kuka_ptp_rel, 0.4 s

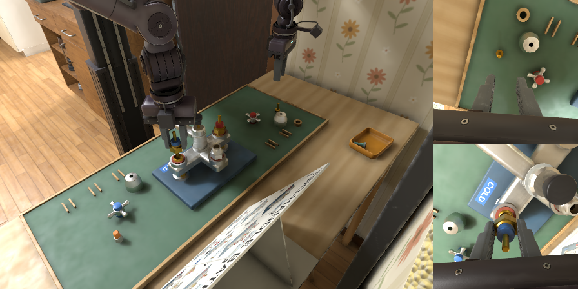R joints 96 17 -124 92 -57 4 -151, 464 -71 140, 0 0 -100, 69 73 0, 29. L joints 99 67 -123 106 -65 -4 -31, 418 343 159, 0 0 -100, 37 -93 0, 28. Torso joints 837. Base. Camera 934 -297 580, -60 45 -66, 62 78 -4

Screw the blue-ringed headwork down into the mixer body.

R: PTP_REL {A1 -0.51, A2 -0.18, A3 -0.26, A4 -0.50, A5 0.36, A6 -0.23, A7 -0.24}
R: GRIP(1.4)
L: PTP_REL {A1 -0.05, A2 -0.11, A3 0.05, A4 0.02, A5 0.00, A6 0.00, A7 0.13}
